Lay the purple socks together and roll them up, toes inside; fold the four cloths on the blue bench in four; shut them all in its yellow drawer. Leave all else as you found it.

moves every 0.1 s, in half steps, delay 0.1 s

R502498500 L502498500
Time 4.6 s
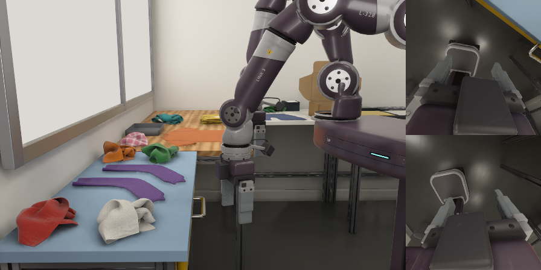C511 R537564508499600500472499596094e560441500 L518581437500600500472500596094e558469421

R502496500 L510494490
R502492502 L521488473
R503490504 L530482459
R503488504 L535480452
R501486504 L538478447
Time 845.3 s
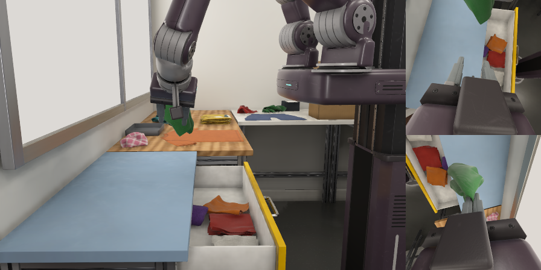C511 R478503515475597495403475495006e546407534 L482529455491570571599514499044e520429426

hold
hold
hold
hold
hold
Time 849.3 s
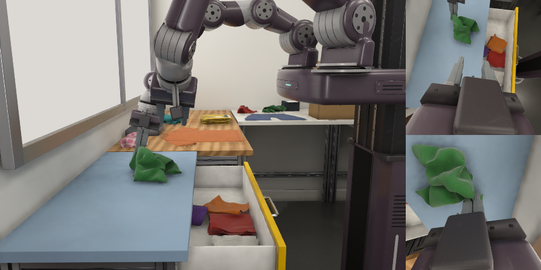C511 R446569522475597495403475494006e507463533 L482529455491570571599514499044e520429426

R490530504
R496514502
hold
hold
hold
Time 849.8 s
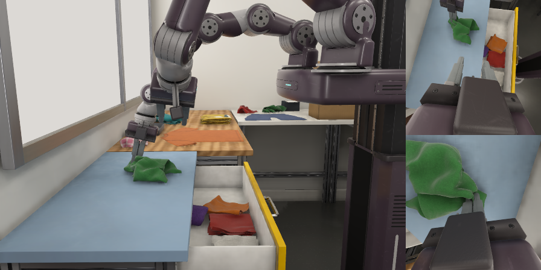C511 R444575523475597495404474494006e506468533 L482529455491570571599514499044e520429426

hold
hold
hold
hold
hold
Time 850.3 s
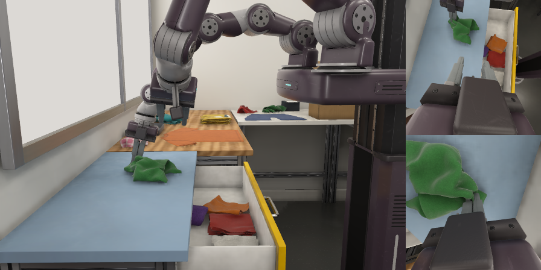C511 R444575523475597495404474494006e506468533 L482529455491570571599514499044e520429426

R502498502500500500518
hold
hold
hold
hold
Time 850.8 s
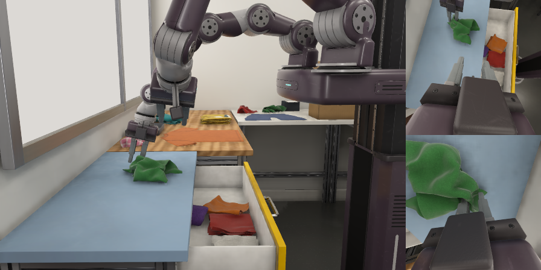C511 R444575523475597495404474494024e506468533 L482529455491570571599514499044e520429426

hold
R502496502
R504484502
R508468502
R514454500
R522448502
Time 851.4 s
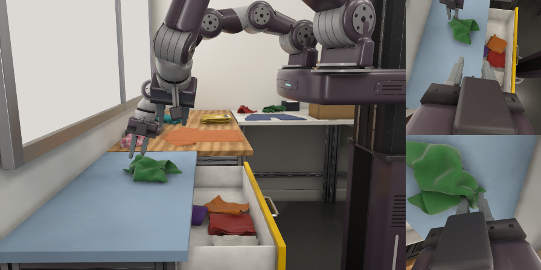C511 R445569523474597495404474494024e507462533 L482529455491570571599514499044e520429426

R538456503496502496500
R552468503494506492500
R560478505494506490500
R562480505494506490500
R552484503494504490500
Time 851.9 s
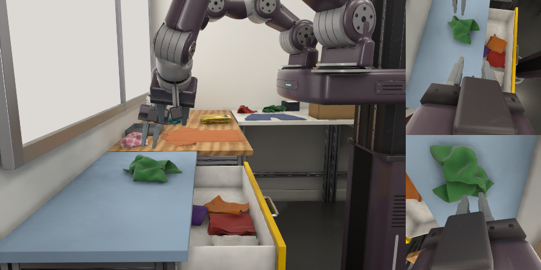C511 R457561523478597492402478499024e511451534 L482529455491570571599514499044e520429426

R536490503496502492500
R520496504498502496500
R508498502
hold
hold
R512506500500506496497
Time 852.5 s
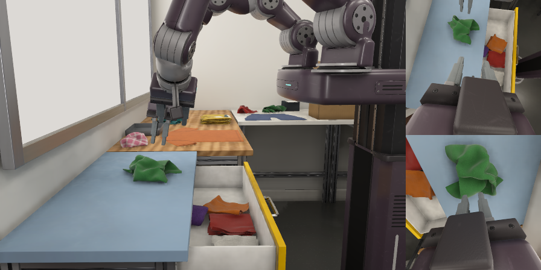C511 R463559524482598490402482501024e513446535 L482529455491570571599514499044e520429426

R524514498502514494497
R534520495504522492500
R538522495506526492500
R540526493506526490500
R538530493504526490500
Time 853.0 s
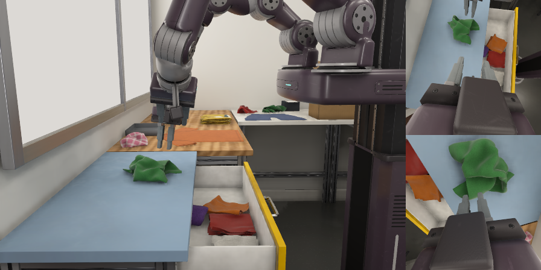C511 R470564523487599496402488518021e513448531 L482529455491570571599514499044e520429426

R536536495504526492500
R534542495504526492500
R532546495502524492500
R526548496502520494500
R516540498502512496500
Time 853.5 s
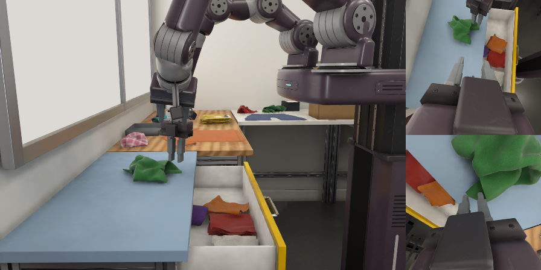C511 R479576521495600501409496540021e511457527 L482529455491570571599514499044e520429426

R506528500
R502514502
hold
hold
hold
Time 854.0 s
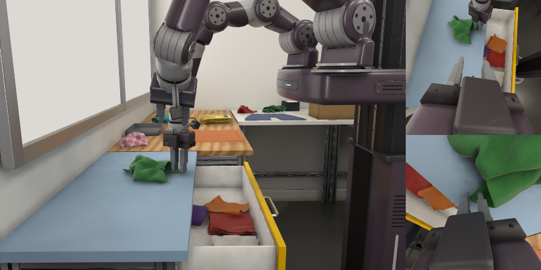C511 R480581520497600502410496543021e511461527 L482529455491570571599514499044e520429426

R502500500
R502504500
R502506500
R502506502
R502504502
R504504502
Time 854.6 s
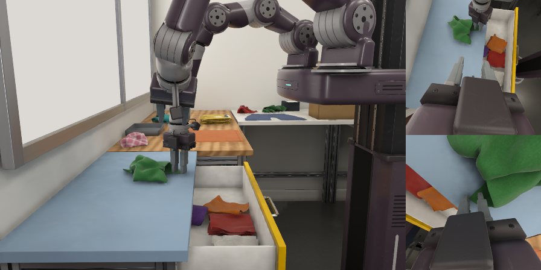C511 R480583520497600502410496543021e510462527 L482529455491570571599514499044e520429426

hold
hold
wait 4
R502502502500500500494
hold
R500502502500500500495
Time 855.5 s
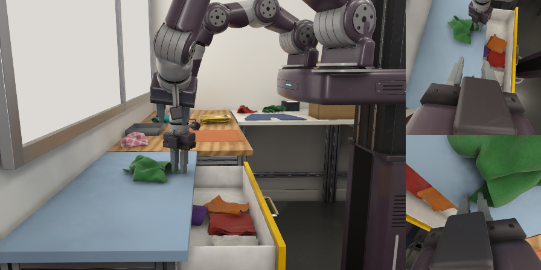C511 R480583520497600501410496543015e510462527 L482529455491570571599514499044e520429426

R498502504
R496502504500500500497
R498502504
R500502504500500502497
hold
